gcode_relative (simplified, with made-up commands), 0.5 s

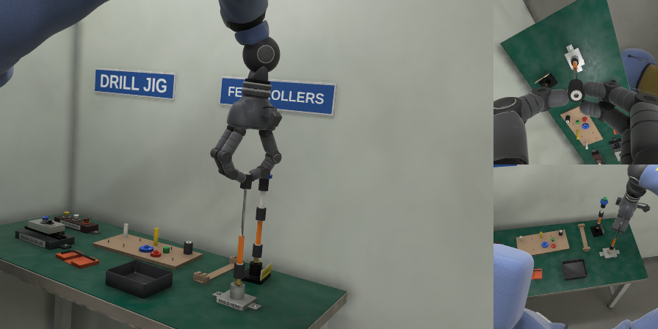R 671 -157 272, -2 5 -100, -99 -10 1, 16, tips 0 -20 158, 15 19 160, -15 17 159. Camera 221 -1060 441, 44 89 -13, 90 -43 9

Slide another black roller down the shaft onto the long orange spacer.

G91 G1 X0.2 Y0.3 Z-30.4 A12.8 B6.4 C0.8 S12.1
